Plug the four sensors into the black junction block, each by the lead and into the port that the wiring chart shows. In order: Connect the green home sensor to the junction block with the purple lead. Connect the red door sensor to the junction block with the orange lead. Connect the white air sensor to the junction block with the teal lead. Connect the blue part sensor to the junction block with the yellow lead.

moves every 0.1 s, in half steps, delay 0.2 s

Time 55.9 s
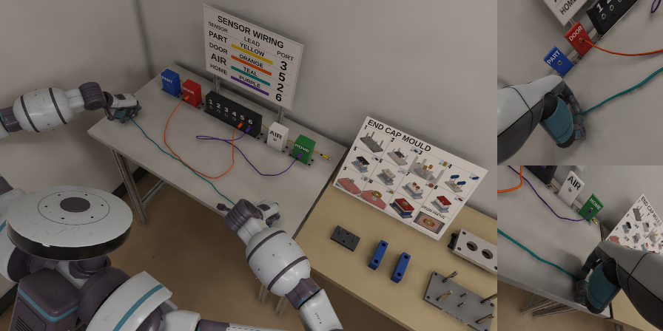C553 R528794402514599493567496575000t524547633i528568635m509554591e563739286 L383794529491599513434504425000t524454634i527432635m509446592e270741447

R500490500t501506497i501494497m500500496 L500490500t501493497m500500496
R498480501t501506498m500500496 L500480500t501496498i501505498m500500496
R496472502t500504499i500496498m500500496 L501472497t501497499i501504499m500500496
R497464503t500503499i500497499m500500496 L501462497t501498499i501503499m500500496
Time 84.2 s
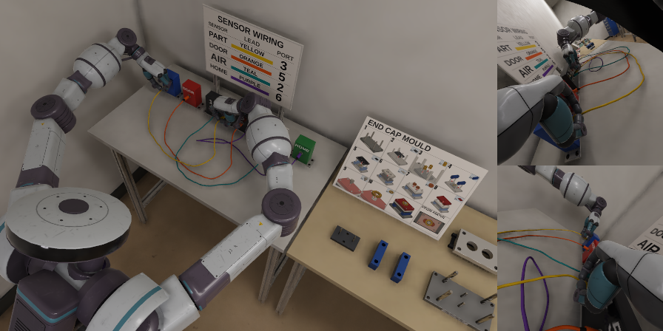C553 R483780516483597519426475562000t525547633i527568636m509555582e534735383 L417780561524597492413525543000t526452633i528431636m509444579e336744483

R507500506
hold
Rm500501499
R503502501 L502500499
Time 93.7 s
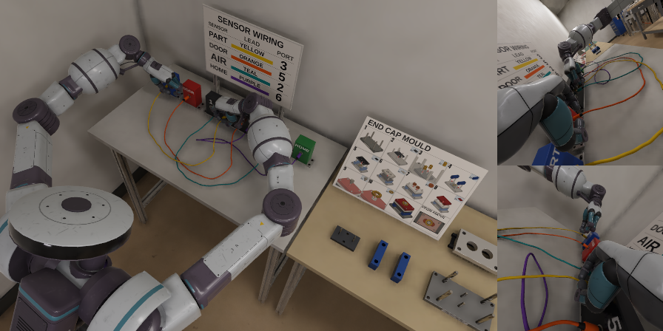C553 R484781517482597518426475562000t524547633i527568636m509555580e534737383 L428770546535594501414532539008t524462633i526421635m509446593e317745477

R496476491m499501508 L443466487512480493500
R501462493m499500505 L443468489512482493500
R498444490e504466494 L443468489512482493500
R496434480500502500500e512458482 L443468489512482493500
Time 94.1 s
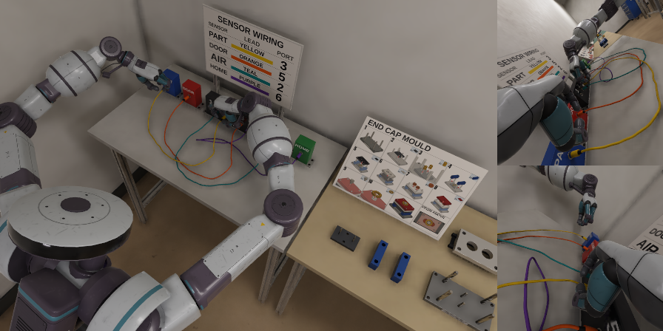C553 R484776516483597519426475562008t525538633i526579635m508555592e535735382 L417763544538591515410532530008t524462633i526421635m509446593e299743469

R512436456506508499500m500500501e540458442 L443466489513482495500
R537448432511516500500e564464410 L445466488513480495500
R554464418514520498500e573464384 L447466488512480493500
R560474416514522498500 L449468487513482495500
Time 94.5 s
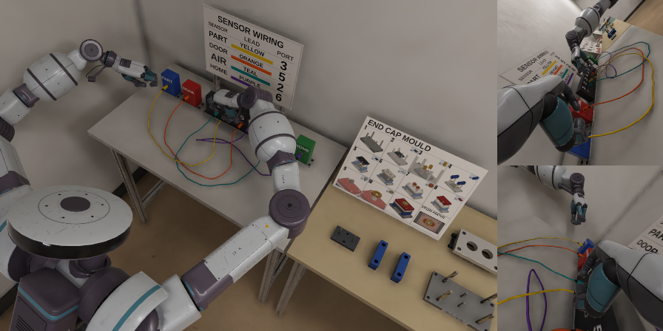C553 R486764508485596523429473565009t524537633i526579635m508554593e542726372 L405756543539588528408534520008t524462633i526421635m509446593e285741460

R556472417516522497500 L450470491513484495500
R556478417514522498500e550472381 L453478492511484495500
R557478419514520498500e539466381 L463480494508486494500
R559474419516520497500 L474484496505490496500e476500473
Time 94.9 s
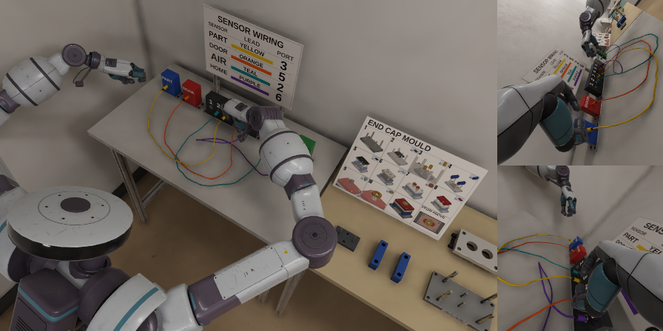C553 R498758491491593536440466572009t524537633i526579635m508554593e554719346 L395750541538583541407536512008t524462633i526421635m509446593e273739450

R558478417514522496500 L486494497504496498500e487500486
R556470422514522498500e519472386 Le497494497
R550480424512520497500e514490399
R546482435512518497500e508492407
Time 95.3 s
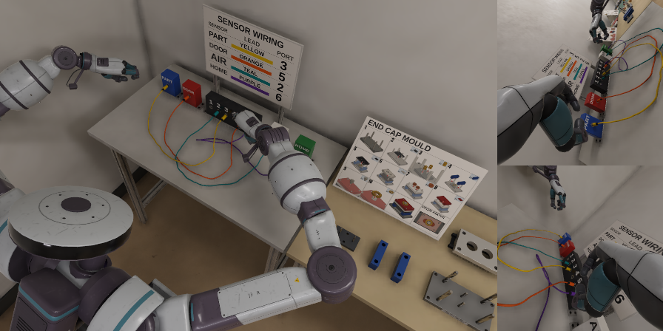C553 R510753474500588547451459577009t524537633i526579635m508554593e559712322 L391748540538581545408538509008t524462633i526421635m509446593e270739446

R538486447510514498500
R529488460508510499500
R515494479504506498500e504512472
Re502506490
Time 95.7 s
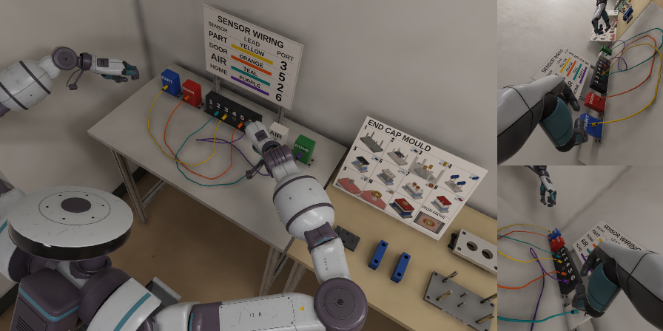C553 R518749463506584554458453578009t524537633i526579635m508554593e561712305 L391748540538581545408538509008t524462633i526421635m509446593e270739446

R499502503
hold
hold
hold
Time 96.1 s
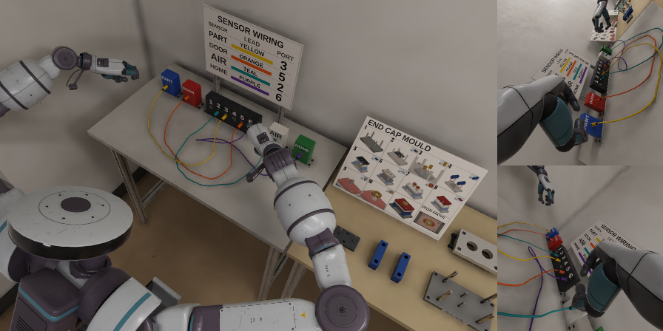C553 R519749462507584554459453578009t524537633i526579635m508554593e561713304 L391748541537581545408538509008t524462633i526421635m509446593e270739446

hold
hold
hold
hold
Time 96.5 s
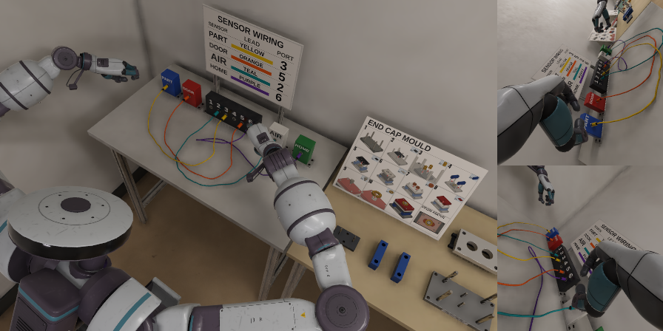C553 R519749462507584554459453578009t524537633i526579635m508554593e561713304 L391748540537581545408538509008t524462633i526421635m509446593e270739446

hold
hold
hold
hold
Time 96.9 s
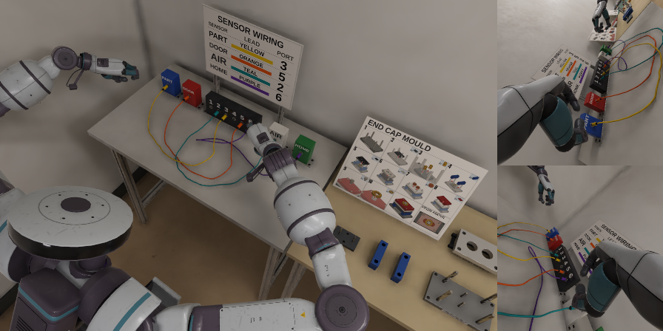C553 R519749462507584554459453578009t524537633i526579635m508554593e561713304 L391748540537581545408538509008t524462633i526421635m509446593e270739446

done
